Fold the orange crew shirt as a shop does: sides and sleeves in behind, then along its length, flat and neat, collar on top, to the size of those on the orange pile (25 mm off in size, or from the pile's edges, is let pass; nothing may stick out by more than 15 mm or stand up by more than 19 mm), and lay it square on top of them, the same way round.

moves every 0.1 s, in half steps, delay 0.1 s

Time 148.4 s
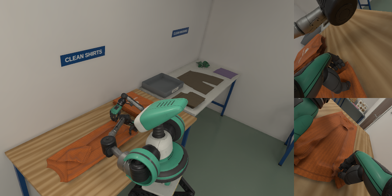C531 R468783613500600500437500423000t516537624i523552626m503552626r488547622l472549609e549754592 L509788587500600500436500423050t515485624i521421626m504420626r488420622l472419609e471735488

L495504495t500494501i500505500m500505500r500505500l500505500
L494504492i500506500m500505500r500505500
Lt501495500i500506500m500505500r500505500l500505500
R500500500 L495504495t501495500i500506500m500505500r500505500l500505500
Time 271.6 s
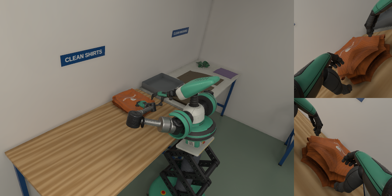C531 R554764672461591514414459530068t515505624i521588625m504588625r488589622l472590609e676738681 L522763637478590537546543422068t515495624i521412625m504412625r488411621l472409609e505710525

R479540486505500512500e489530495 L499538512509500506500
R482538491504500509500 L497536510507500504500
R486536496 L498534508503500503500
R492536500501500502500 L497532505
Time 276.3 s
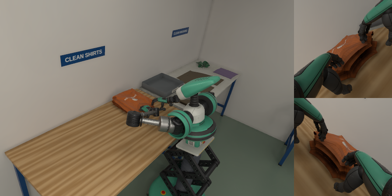C531 R556777670462592511413460529067t515505624i521588625m504586625r488589622l472590609e679739679 L532775640481592536546540421067t515495624i521412625m505413625r488411621l472409609e504716535

R485478500490494483500 L493478513485504486500
R481480501488494482500 L492480516485506486500e506466510
R473482499488494482500 L490480522485506486500
R467482500488494482500 L489482528486506484500
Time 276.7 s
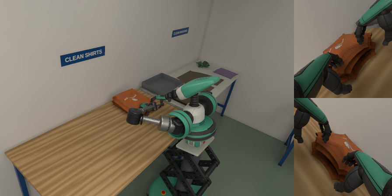C531 R554773670473596503408473528068t515505624i521588625m504588625r488589622l472590609e673739681 L531771642491596526546527415067t515495624i521412625m505413625r488411621l472409609e505710535

R465486501488494482500 L484484529486506484500
R468490504489494485500 L483488527487506486500
R473492508491496487500 L482492522488504489500
R479496511492496490500 L483496518492504492500
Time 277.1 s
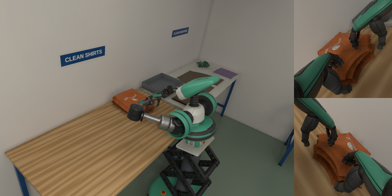C531 R548770670485599495404487525068t515505624i521588625m504588625r488589622l472590609e661742684 L528768647502599516544513411067t515495624i521412625m505413625r488411621l472409609e506705539

R482498512494496492500 L483500516494502492500
R482502512496498493500 L484502514495502495500
R484504512497498495500 L484502512495502495500
R490502508 L490502508e502494507
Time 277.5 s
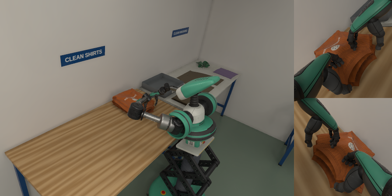C531 R544770673492599490403495524068t515505624i521588625m504588625r488589622l472590609e654742684 L525768651508599510543505410067t515495624i521412625m505413625r488411621l472409609e506705542

hold
R501498498500500500500
hold
R500500500
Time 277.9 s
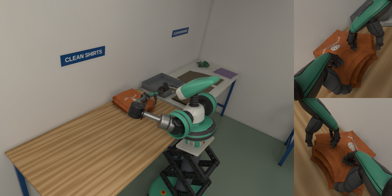C531 R543770674493599489403496523068t515505624i521588625m504588625r488589622l472590609e652742684 L524769652510599509542504409067t515495624i521412625m505413625r488411621l472409609e507704543

Rt500507500i500495500m500494500r500495500l500493501 Lt500493500i500506500m499506500r500506500l500505500
R499502502t500513500i500489500m500489500r500489500l500487501 L498500499t500488500i500512500m499511500r500511500l500511500
Rt500513500i500488500m500488500r500488500l500488500 L497502497t500487500i500513500m500512500r500512500l500512500
R502502501t500511500i500488500m500488500r500488500l500491499 L497502497t500489500i500512500m500512500r500512500l500512500
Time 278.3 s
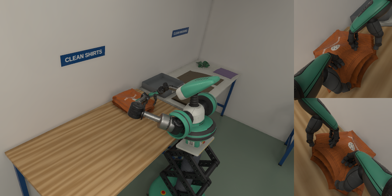C531 R543771674494599489403496523051t515514624i521581625m504580625r488581622l472580610e652743684 L524769652510599509542504409051t515486624i521420625m504421625r488419621l472418609e507704543

R502502501t500509500i500489500m500490500r500489500 L497502497t500490500i500510500m500505500r500511500l500506500
R501504502t500507500i500495500m500495500r500495500l500495500 L496502499i500505500m500505500r500505500l500505500
R499504502t500502500i500496500m500497500r500496500 L496504499t500498500i500503500m500504500r500503500l500503500
R500504500t500498500i500499500m501500500 L496504499t500501500m500501500l500503500
